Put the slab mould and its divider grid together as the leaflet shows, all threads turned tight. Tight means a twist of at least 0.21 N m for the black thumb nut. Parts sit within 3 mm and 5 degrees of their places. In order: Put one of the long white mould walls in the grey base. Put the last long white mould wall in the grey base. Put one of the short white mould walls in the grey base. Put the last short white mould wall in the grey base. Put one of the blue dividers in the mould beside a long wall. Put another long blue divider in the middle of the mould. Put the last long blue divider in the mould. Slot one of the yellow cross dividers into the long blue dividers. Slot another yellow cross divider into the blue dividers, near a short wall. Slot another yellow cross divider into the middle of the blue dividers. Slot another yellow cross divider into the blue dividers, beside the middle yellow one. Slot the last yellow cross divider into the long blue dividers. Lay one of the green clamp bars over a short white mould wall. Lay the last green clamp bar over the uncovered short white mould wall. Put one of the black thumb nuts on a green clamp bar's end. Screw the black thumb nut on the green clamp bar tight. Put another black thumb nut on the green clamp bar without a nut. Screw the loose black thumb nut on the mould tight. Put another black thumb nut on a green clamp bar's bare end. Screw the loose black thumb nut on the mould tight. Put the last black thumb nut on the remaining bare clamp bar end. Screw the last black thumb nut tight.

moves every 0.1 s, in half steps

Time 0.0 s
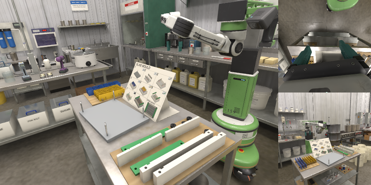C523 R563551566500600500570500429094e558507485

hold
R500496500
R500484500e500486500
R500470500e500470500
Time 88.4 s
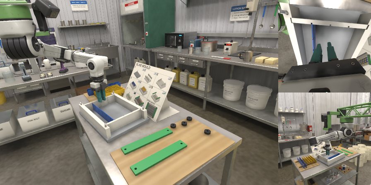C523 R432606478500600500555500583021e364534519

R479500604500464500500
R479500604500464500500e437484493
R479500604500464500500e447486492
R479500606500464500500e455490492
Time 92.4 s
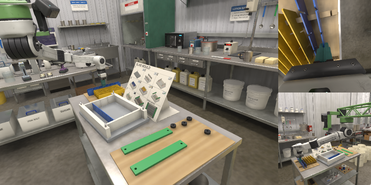C523 R413620574500600500447500585003e357539517

hold
hold
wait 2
R500478498e492480505
R500452498
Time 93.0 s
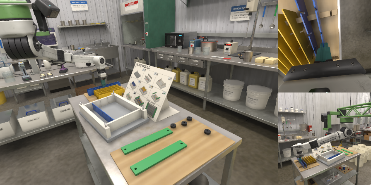C523 R412619574500600500448500585002e356537517

R500424498500502500500
R503408492500504500500
R511408465500512500500
R519422436498522502500e466456501
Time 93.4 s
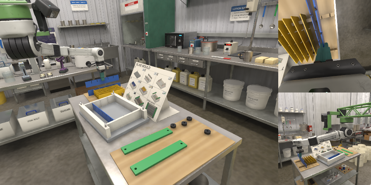C523 R414601571500600501451499587002e350528519

R527442413498532502500
R530460401498536500500
R531476395498538500500
R533486393498540500500
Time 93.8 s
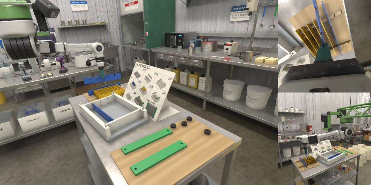C523 R420592551500600501474499597002e345524518

R533494391498540502500
R533498391498540502500
R535500391498540500500e518500504
R533500393498540500500
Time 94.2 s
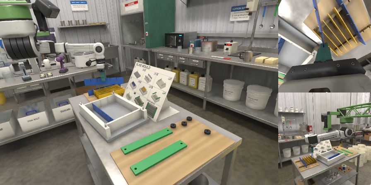C523 R427591528499600501503499600002e346524518

R533500393500540500500
R533500391500540502500
R533500391498540502500e551500510
R533500393498538500500e555498509
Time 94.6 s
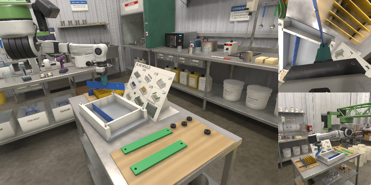C523 R434591506498600501532500595002e354524520

R533500393500538500500
R533500393500540500500
R533498393500540500500
R531498395500538502500
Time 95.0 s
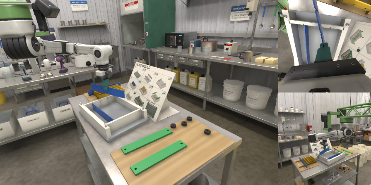C523 R441591483498600502558499582002e369526521

R532498399500536502500e596502494
R529500409500534500500e589502489
R520500432500526500500e567506488
R512500457498516500500e541506491
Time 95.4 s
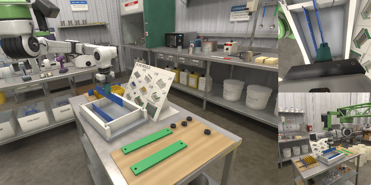C523 R447591464498600503576500565002e388527519

R506498479e518500497
hold
hold
hold
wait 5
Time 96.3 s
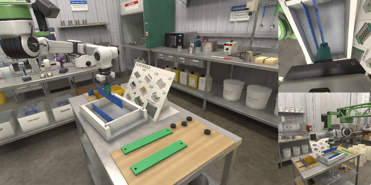C523 R447591462498600502577500563002e390527519

R500516500
R500534500500500498500
R500546498498500496500
R502546498496500496500
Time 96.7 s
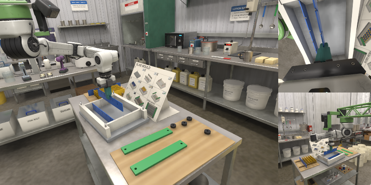C523 R447596462499600502577500563002e389531518

R500536498
R500522500
R500514500
R500510500
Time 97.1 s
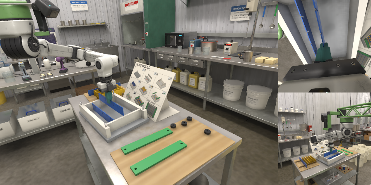C523 R448603462500600500577500563002e387534517

R500506500
hold
hold
hold
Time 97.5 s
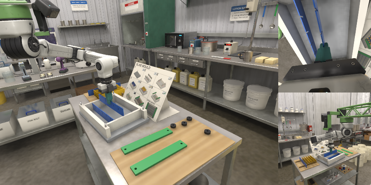C523 R448604462500600500577500563002e387535517

R500516500
R500536500
R498548500
R498550500
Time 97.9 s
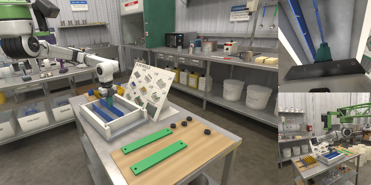C523 R448612462500600500577500563002e387539516

R500538500
R500524498
R500512500
hold
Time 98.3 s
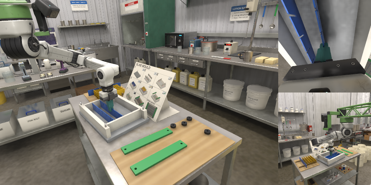C523 R448617462500600500577500563002e387542515

hold
R500502500500500500516
hold
hold
hold
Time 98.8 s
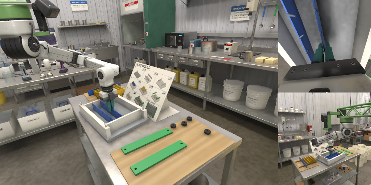C523 R448617462500600500577500563015e387542515

hold
hold
hold
hold
R500480500
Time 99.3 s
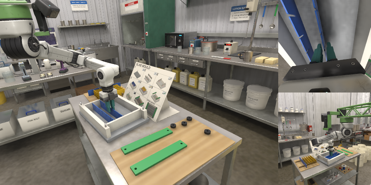C523 R448617462500600500577500563018e387542515

R498460504500498500503e499472510
R490450529500490500500
R483454558500478500500
R477470582500468500500
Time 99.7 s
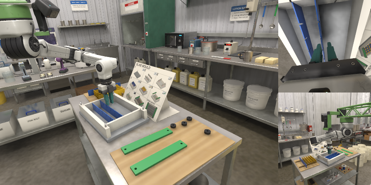C523 R445607470500600500570500571021e381536518

R472488595500462500500
R470496601500460500500
R470498601500460500500e426486502
R470500601500462500500
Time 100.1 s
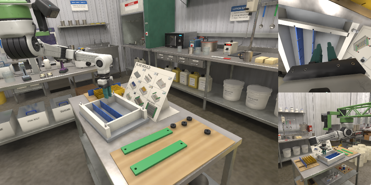C523 R440606488500600500550500587021e364533519

R470500601500460500500
R470500601500460500500
R470500603502460500500
R470500601502460500500e463492495
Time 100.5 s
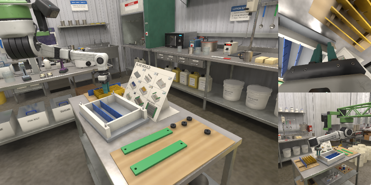C523 R433606510500600500523500597021e352533518

R470500601500460500500e472490496
R470498601500462500500
R470498601500462500500
R470500601502460502500
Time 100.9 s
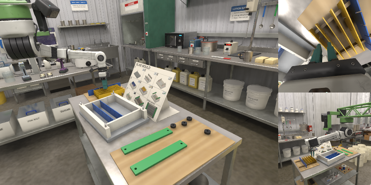C523 R426606534500600499490501599021e347532517

R470500601502460502500
R470500601502460500500e504498502
R470500601500460500500e510494503
R472502593500464500500e516496505
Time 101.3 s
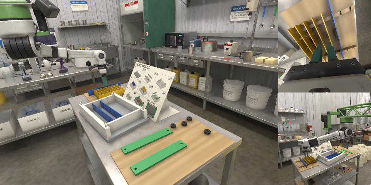C523 R420606553500600500465500594021e348532517

R477504582502468500500
R483508560502476500500
R491510535502486500500
R495506514502494500500
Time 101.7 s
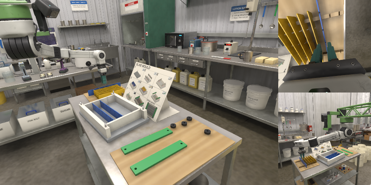C523 R416608567500600500448500585021e352533518

hold
hold
R500500500
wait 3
R500514500
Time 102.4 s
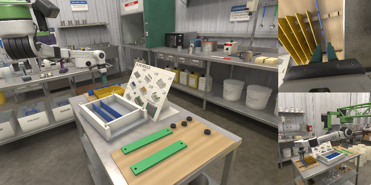C523 R416608567500600500448500585021e352533518

R500530500
R500544500
R500548500
R500542498
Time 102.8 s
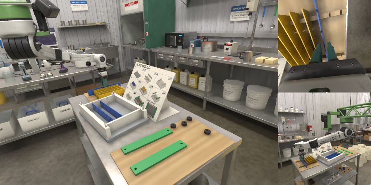C523 R416617567500600500448500585021e354538517

R498528498
R498512500
hold
hold
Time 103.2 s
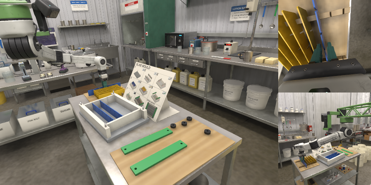C523 R416620567500600500448500585021e354540516

R500500500500500500479
hold
hold
hold
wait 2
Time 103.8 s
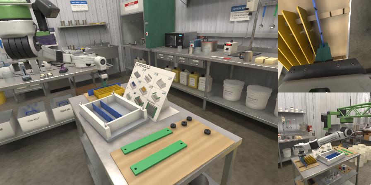C523 R416620567500600500448500585003e355540516

hold
hold
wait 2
R500478500e494482504
R500452500e491468509
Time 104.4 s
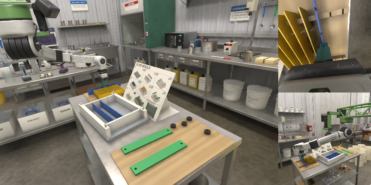C523 R416619567500600500448500585002e354539517

R500422498e483456509
R501408490500504500500e477452508
R507408463498514500500e470452504
R512422433498526502500
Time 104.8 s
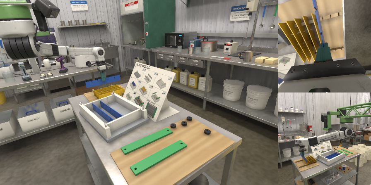C523 R417600562500600500454500589002e349529518

R519442410498534502500
R524460400498540500500
R531476395498542500500e494486500
R537486395498544502500e504498502
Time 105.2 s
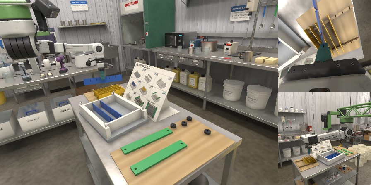C523 R423592541499600501481499598002e344524518

R543494394498544502500
R546498396498544500500
R548498398500544500500
R550500400500544500500
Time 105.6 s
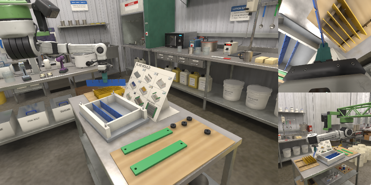C523 R432591519499600501513499599002e350526519

R552500399498544500500e559502509
R552500399498544502500e569496510
R554500401500544502500e579500507
R554500401500544500500e585504503
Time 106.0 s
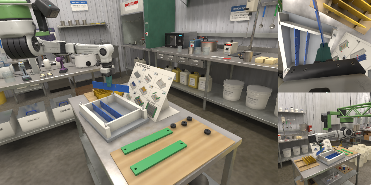C523 R444592498498600501544500590002e364526521

R552498401500544500500e588502499
R550498402500544500500e592500494
R548498406500542500500e590502491
R543500414500536500500e583502487
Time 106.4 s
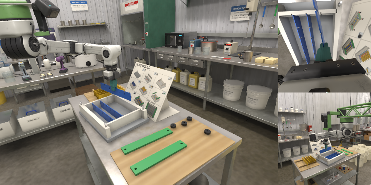C523 R454591478498600502570500571002e383526520

R531498435500526500500
R519498458500518500500
R508500481
R501500494
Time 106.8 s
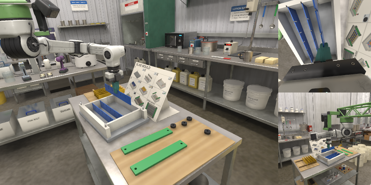C523 R458591471498600503577500563002e393526518

hold
hold
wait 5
R500516500498500498500
R502532500
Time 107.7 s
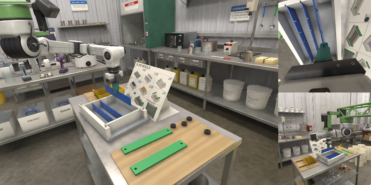C523 R458594471499600501577500563002e392527518

R502544498498502498500
R502546498496502498500
R500536500
R500524500
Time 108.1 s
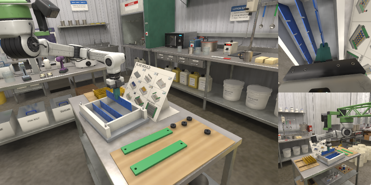C523 R458602470499600499578501563002e391533517

R500514500
R500510500
R500506500
R500502500500500498500
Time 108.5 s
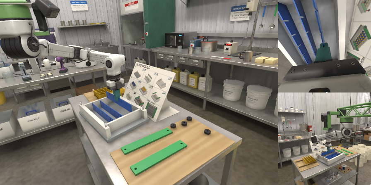C523 R458604470500600500578501563002e391535517

hold
hold
hold
R500518498
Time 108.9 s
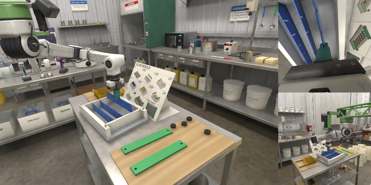C523 R458605471500600499578500563002e390535517

R500536500e504514496
R498548500e501520494
R500548500e501522492
R498540500
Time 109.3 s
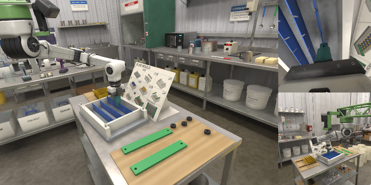C523 R458615470500600499578500563002e390539515

R500526500
hold
R500502500
hold
hold
R500502500500500500516
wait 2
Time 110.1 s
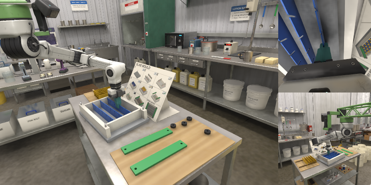C523 R458617470500600500578500563002e390541515

hold
hold
hold
hold
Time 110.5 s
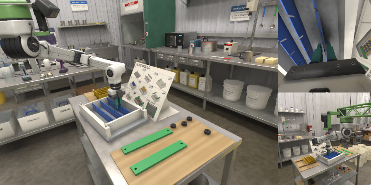C523 R458617471500600500578500563018e390541515

hold
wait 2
R500480500
R498460502500498500503
R484448519500488500500
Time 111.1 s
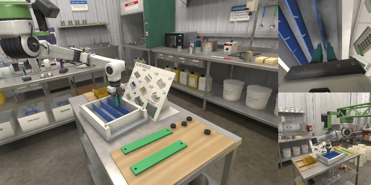C523 R458612471500600500577500564018e390539515

R469450541500478500500
R453466564500466500500
R444484577500458500500e411488513
R441496583500456500500e406488510
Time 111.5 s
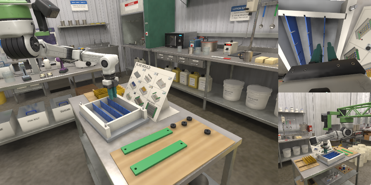C523 R449606483501600500561500579021e375535519

R441498585500456502500
R443500587500454502500
R445500589500454500500
R451500590500454500500
